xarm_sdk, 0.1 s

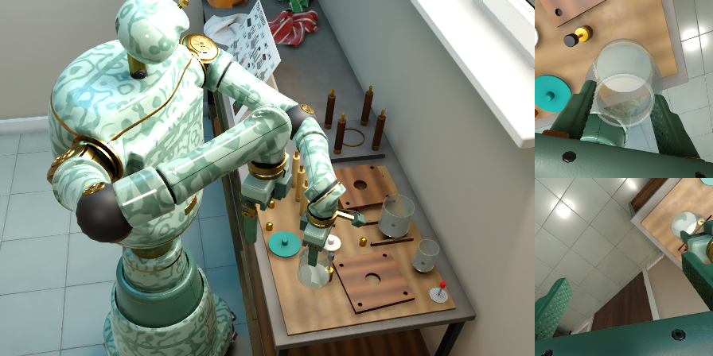R 431 -181 489, 0 0 -100, 0 100 0, 110. L 499 -5 207, 1 0 -100, 3 -100 0, 54. Base. Camera 712 -864 1314, -27 66 -70, 91 41 3
right.set_servo_cartesian([430.5, -181.0, 488.9, -179.9, 0.3, -180.0])
right.set_gripper_position(850)
left.set_servo_cartesian([499.2, -4.7, 207.3, 179.9, -0.6, 1.6])
left.set_gripper_position(420)
base.move(0.0, 0.0, 0.0)

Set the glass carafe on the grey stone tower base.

right.set_servo_cartesian([430.3, -180.7, 489.0, -179.8, 0.3, -180.0])
left.set_servo_cartesian([495.8, 19.1, 260.3, 180.1, -0.4, 4.5])
left.set_gripper_position(338)
base.move(0.1, 0.0, 0.0)
